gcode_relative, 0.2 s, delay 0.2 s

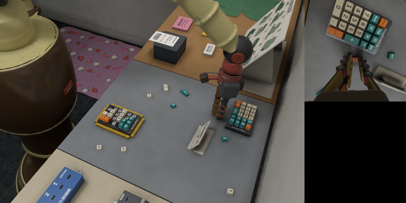R 769 54 24, -1 0 -100, 25 -97 0, 15. Base. Camera 708 -622 779, -18 65 -74, 96 27 0

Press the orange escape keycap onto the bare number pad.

G91 G1 X-2.1 Y-1.1 Z17.8 A-0.1 B0.2 C0.9 S10.2
